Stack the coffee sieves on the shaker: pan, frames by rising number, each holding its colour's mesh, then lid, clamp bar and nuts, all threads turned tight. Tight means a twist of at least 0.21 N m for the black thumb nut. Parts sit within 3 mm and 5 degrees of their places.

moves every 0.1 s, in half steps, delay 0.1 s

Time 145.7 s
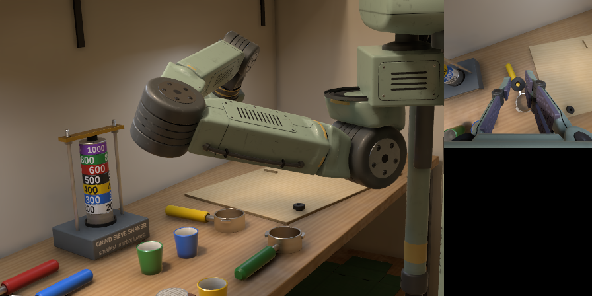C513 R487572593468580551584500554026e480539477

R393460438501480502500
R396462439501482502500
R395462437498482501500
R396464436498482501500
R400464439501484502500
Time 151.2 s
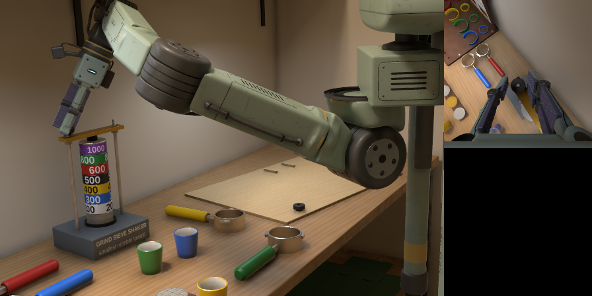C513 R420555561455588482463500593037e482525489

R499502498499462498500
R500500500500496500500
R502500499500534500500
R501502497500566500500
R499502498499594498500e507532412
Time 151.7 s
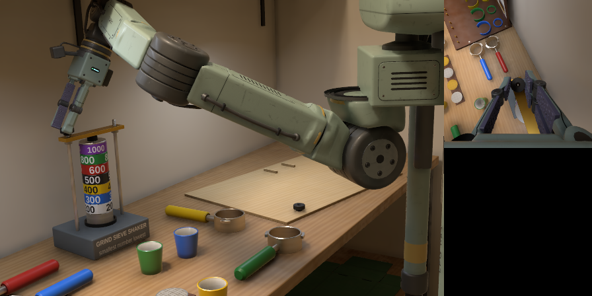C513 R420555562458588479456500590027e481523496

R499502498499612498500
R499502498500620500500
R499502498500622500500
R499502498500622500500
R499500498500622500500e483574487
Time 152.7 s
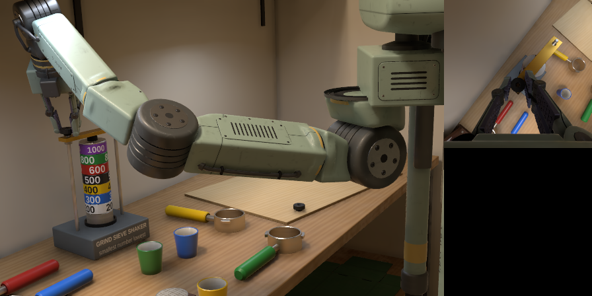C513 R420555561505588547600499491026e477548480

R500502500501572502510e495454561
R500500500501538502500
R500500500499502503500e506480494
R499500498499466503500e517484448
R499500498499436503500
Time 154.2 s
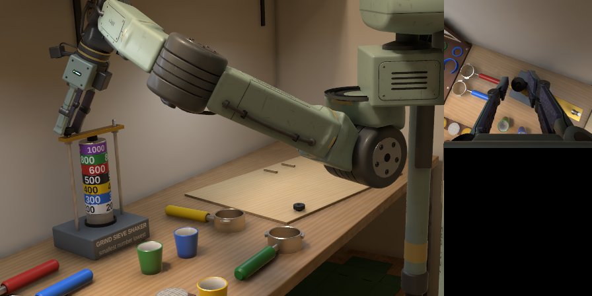C513 R420555561454588507515500599036e488523476

R501500502500392500500
R501498502498408501481
R502500499500442500500
R500500500500474500500
R500500500500512500500
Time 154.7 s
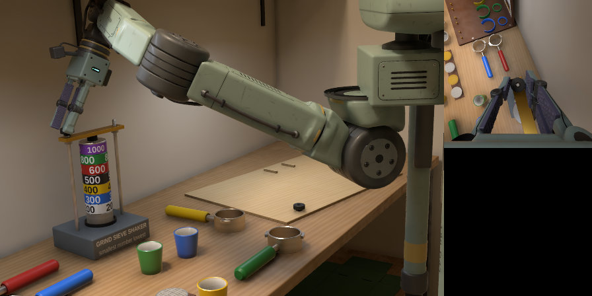C513 R420555561462588473443500582027e481522498

R500500500500546500500
R502500499500578500500
R501500497500604500500e508538404
R501500497500618500500
R501500497499618498500
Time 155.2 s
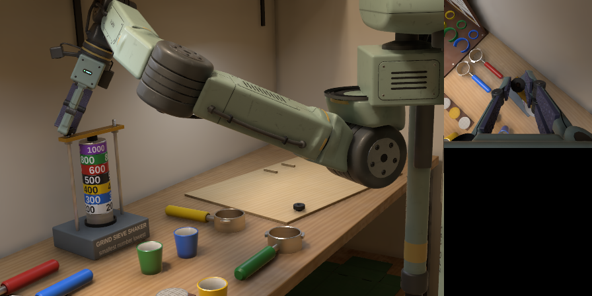C513 R420555561453588500500500600026e483526484

R500500500499622498500
R499500498498620501500
R499500498498618501500e482568497
R499500498500618500500
R499500498500620500500
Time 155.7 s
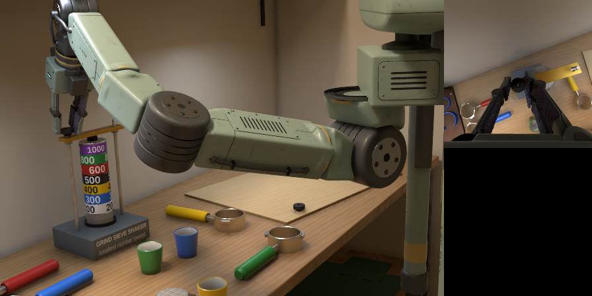C513 R420555561479588542589500546026e481543472

R499500498499622503500
R500500500501610502500e474482585
R500502500501588502510e487458575
R500500500501556502500e498458550
R500500500499524503500
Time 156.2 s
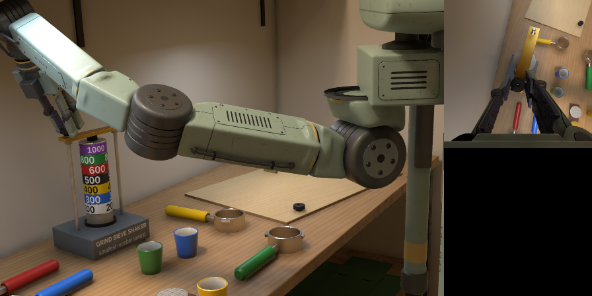C513 R420555561522588542589500455031e475543490

hold
R499500498
hold
hold
R500500500500494500500
R500500500500470500500e510498462
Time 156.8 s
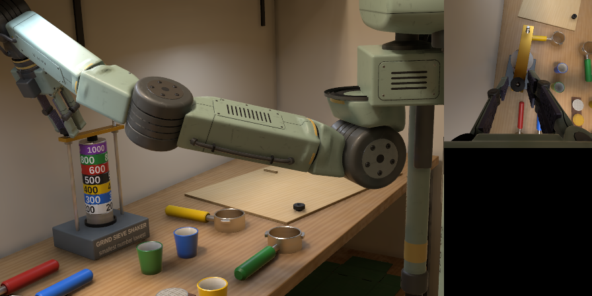C513 R420555561523588541587500450036e475540493

R500500500500442500500
R500498500500414500500
R500498500501392502500
R502498499501384502500
R503498501502384499500
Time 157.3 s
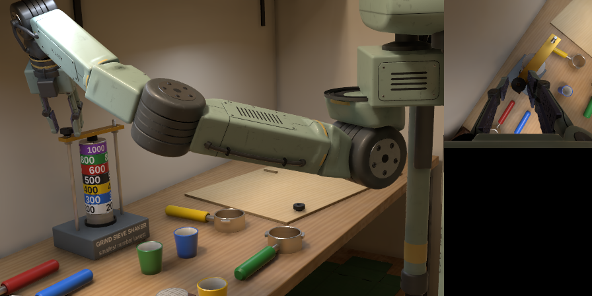C513 R420555561496589546600501507036e481538476

R503500501502386499500
R501500502502388499500
R500500500500388500500e508448537
R500498500501388502500e470500558
R499500503501386502500e442540579
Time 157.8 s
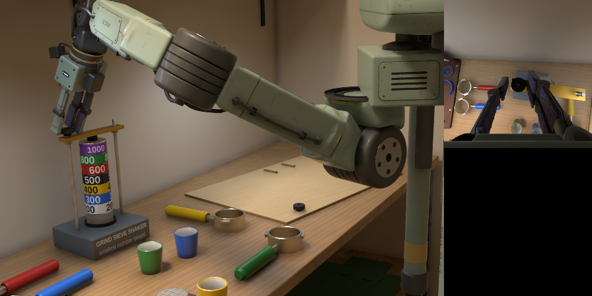C513 R420555561458589520544501590036e491521473

R499502503500382500500e447526602
R501502502500392500500
R503498501500408500481
R502498499500440500500
hold
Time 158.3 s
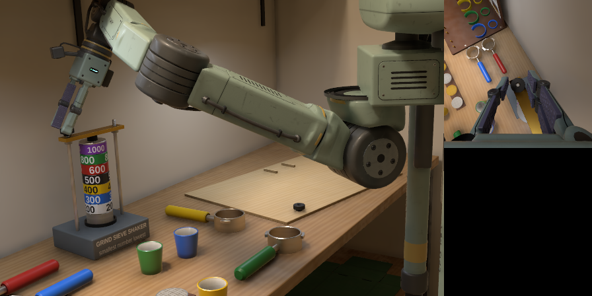C513 R420555562459588477452500588036e481523495

R500502500500514500500
R500500500500546500500
R499502498499578498500e507522426
R499502498499602498500
R499502498500614500500
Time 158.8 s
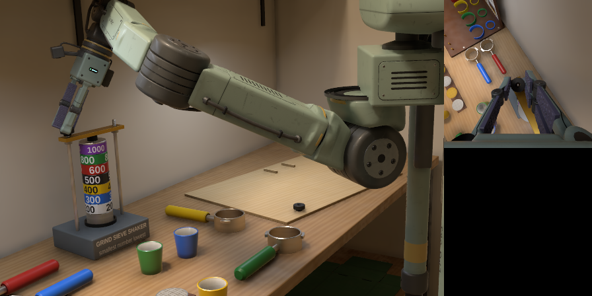C513 R420555562455588486470500595027e482525490

R499502498500622500500
R499502498500622500500e497576441
R499500498498620501500
R499500498498620501500
R499500498498622501500
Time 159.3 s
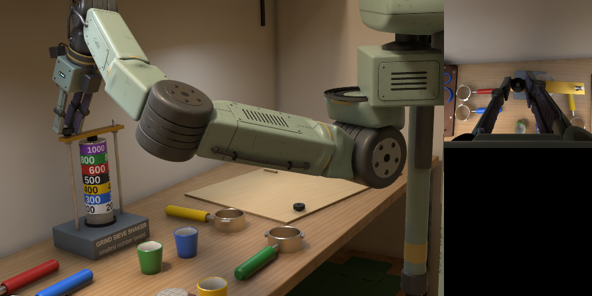C513 R420555561466588533569500572026e482541472

R499500498500622500500
R499500498500622500500
R500502500501606502500
R500502500501590502510e485462579
R500500500501558502500e498456550
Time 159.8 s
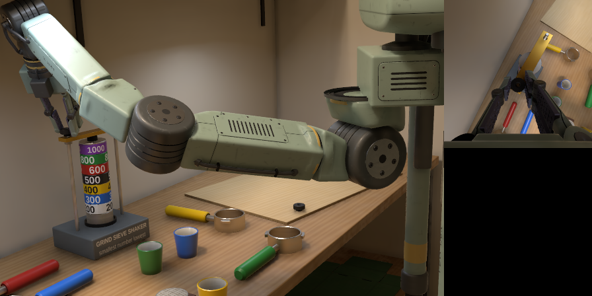C513 R420555561513588546597500474026e475546487

hold
R500500500499486503500e509482476
R499502498498454501500
R501500497498424501500
R500498500500404500500
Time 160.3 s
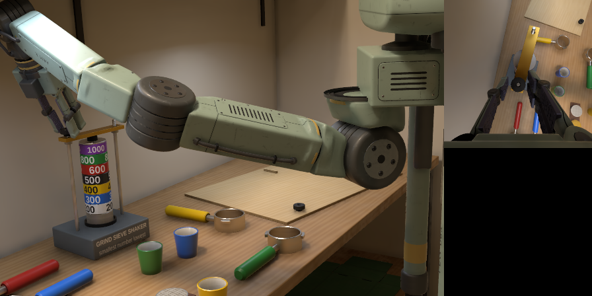C513 R420555561517588544593500464037e477539487

R500498500503392501500e542480414
R501498502503388501500
R503498501500386500500
R503500501500388500500
R500500500500386500500e527428521
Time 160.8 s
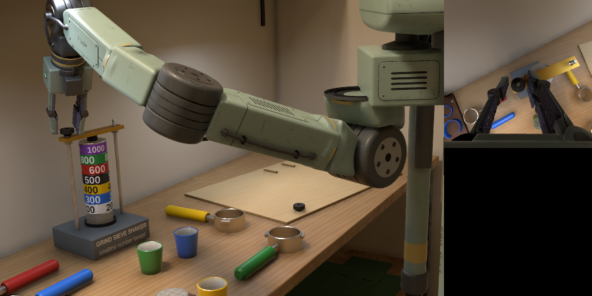C513 R420555561474589539584501555037e487531469

R500500500503384501500e489474548
R500500500503386501500e453524570
R499502503502380499500e446526593
R499500503500384500500
R501498502498402501500e483480596
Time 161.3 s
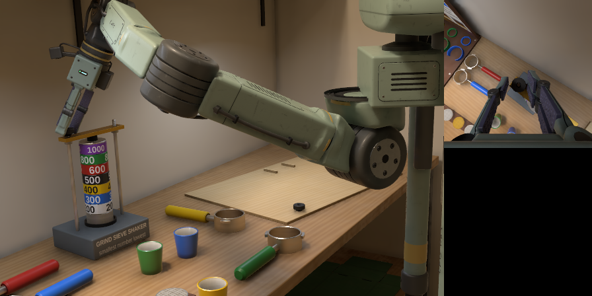C513 R420555561453588497494500600037e484525483

R502496499498422501480
R500500500499458498500
R500502500500492500500
R502502499500530500500
R500500500500562500500
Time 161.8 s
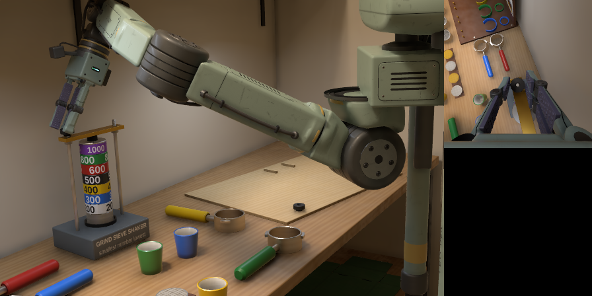C513 R420555562461588473443501582028e481522499

R499500498499592498500
R499502498499610498500
R501500497500620500500e504564406
R501500497500620500500
R499500498500624500500
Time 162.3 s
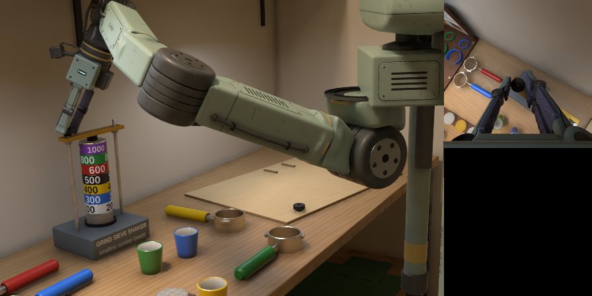C513 R420555561454588509521501598027e483530478

R499500498500620500500
R499500498500618500500
R499500498500622500500
R499500498500622500500
R499500498500618500500
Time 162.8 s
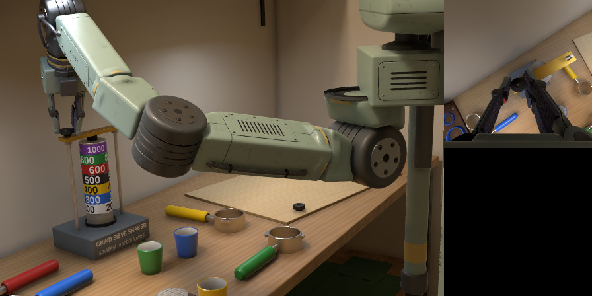C513 R420555561488588545597500526027e479546475

R500502500500600500500e478474588
R500500500500576500510e492456572
R499500498501540502500
R499500498499506503500e506478499
R500500500498470501500e517484455
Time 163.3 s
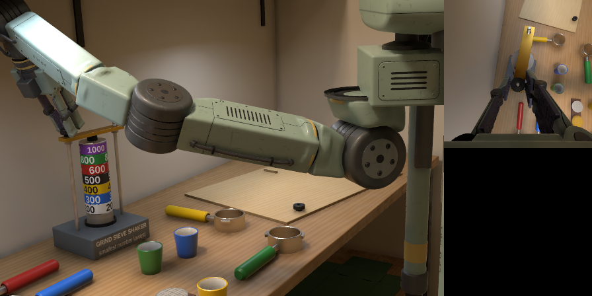C513 R420555561524588541587500450031e475541493

R500500500498438501500
R502500499500408500500e531500404
R500498500500388500500
R500498500503382501500
R503498501503386501500
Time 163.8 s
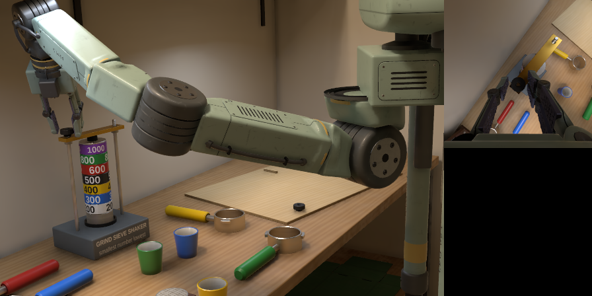C513 R420555561495589546599500510037e482538475

R503498501503388501500
R501498502500388500500e532426514
R500500500500388500500e496468540
R500500500500388500500e460516561
R499500503502382499500e450524584
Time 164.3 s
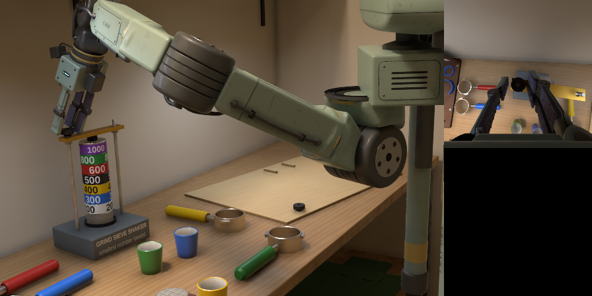C513 R420555561458588520544501590037e490523473

R499500503502380499500
R501500502498392501500e482476602
R502498499498414501480
R500500500500444500500
R500500500500476500500
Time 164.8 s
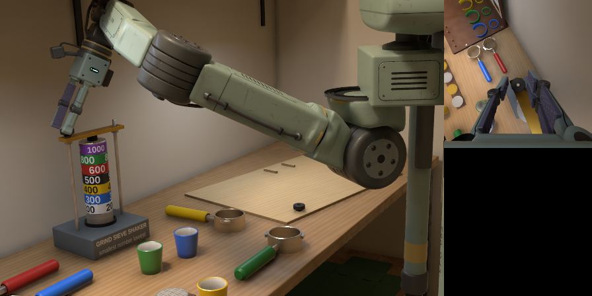C513 R420555561459588477451500587036e482522496

hold
hold
R502498499500530500500
R502500499500562500500
R502500499500592500500
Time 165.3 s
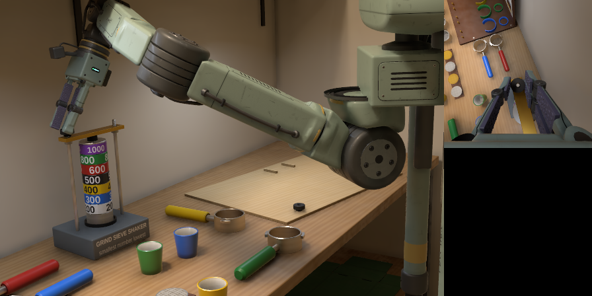C513 R420555561460588475448500585027e482522497

R502500499499608498500
R502500499499620498500e504564406
R502500499499622498500
R502500499499622498500
R501500497500622500500
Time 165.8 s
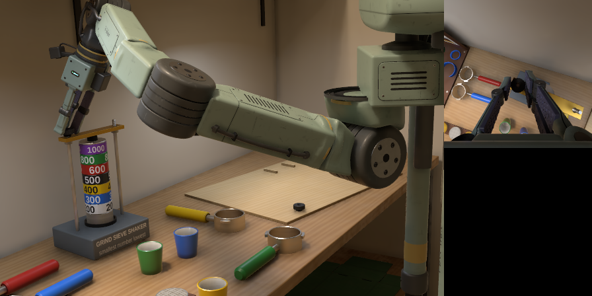C513 R420555561457588519540500592027e483534474

R501500497500622500500
R499500498500622500500
R499500498500620500500
R499500498500616500500
R499500498500602500500e478476588
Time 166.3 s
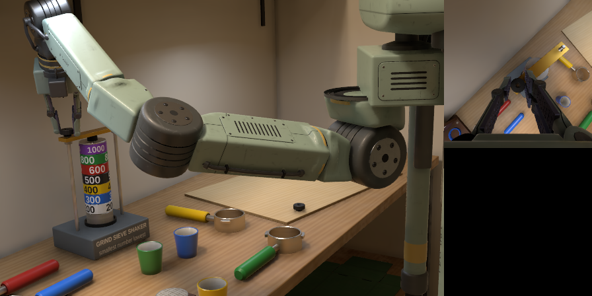C513 R420555562498588547600500506027e478547478

R499500498501580502510e490458573
R499500498499542503500e503464536
R499498498499508503500
R500498500499472503500e515486456
R500500500500440500500
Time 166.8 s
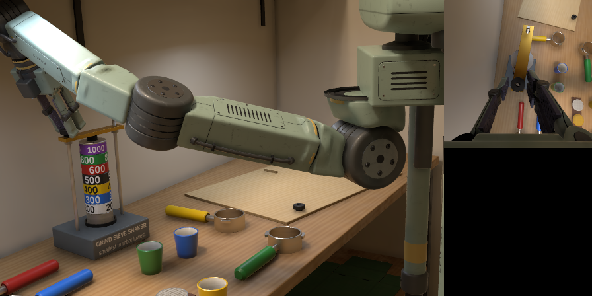C513 R420555561523588541587500451037e475540493

R502500499500410500500e530496407
R500500500500390500500
R500498500501384502500
R503498501503382501500
R503498501503386501500
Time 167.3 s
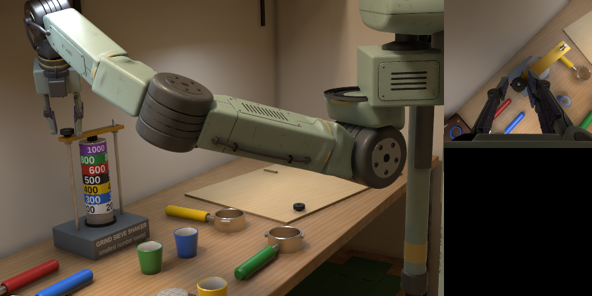C513 R420555561487589544596501527037e484535472

R501500502502390499500e534424510
R501500502502390499500e499464538
R501500502500386500500e463510559
R498500501500386500500e449526582
R498500501500382500500
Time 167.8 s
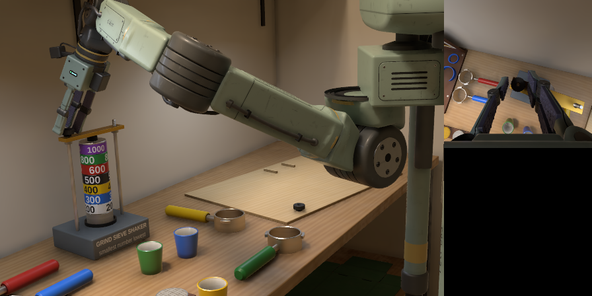C513 R420555561455588512526501597037e488523476

R501500502500390500500e479480601
R503498501500408500480
R500500500500442500500
hold
R502500499498512501500
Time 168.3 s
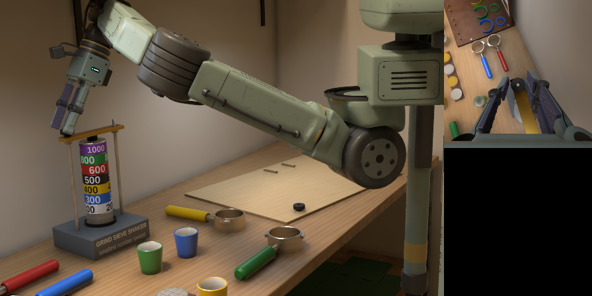C513 R420555562461588474444500583032e482521498

R502500499500546500500
R502500499500578500500
R502500499499602498500
R502500499499616498500
R502500499499620498500
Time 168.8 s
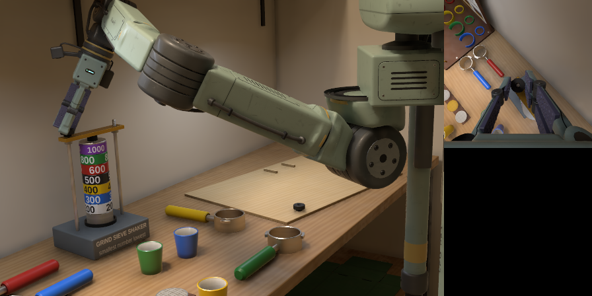C513 R420555561453588495489500599026e484524484

R502500499499620498500e494580440
R502500499500622500500
R501500497500622500500
R501500497500624500500
R499500498500620500500
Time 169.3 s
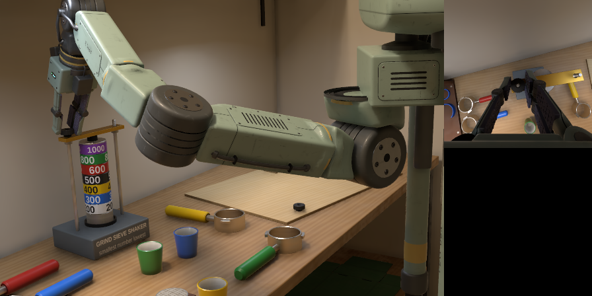C513 R420555562474588539583500555026e482543472

R499500498500620500500
R499500498500610500500
R499500498501590502510e486462578
R499500498501556502500
R499500498499522503500e501478521
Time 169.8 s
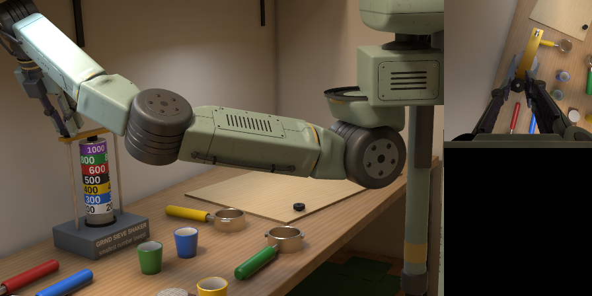C513 R420555562520588543591500459026e475543490

R500502500499490503500
R499500498500460500500
R499498498500430500500
R500498500500410500500
R503498501500396500500
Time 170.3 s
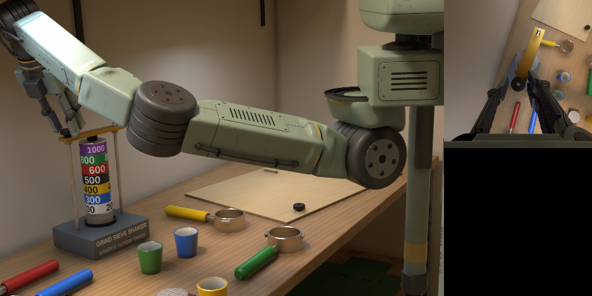C513 R420555561512588545597500475037e477541484

R503498501501392502500
R501500502501394502500
R500500500502394499500e526456485
R500500500502394499500e504476511
R500500500502392499500e486492534
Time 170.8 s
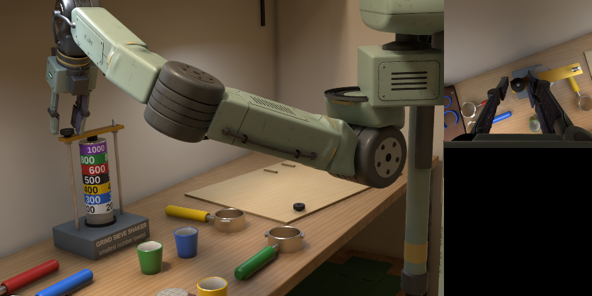C513 R420555561469588535577501564037e487532469

R501500502500392500500e476492557
R501498502500394500500e473486575
R501500502500392500500
R500500500500392500500
R500498500500404500500
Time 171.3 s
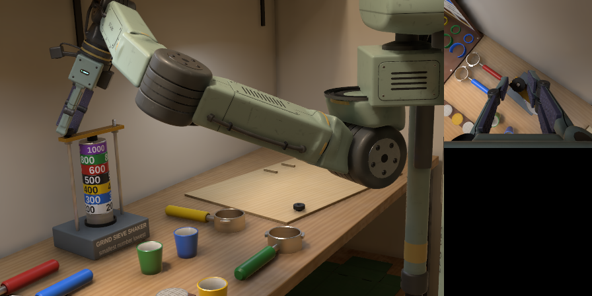C513 R420555561454588495490500599037e482527485

R500498500500422500480
R500500500500448500500
hold
hold
hold
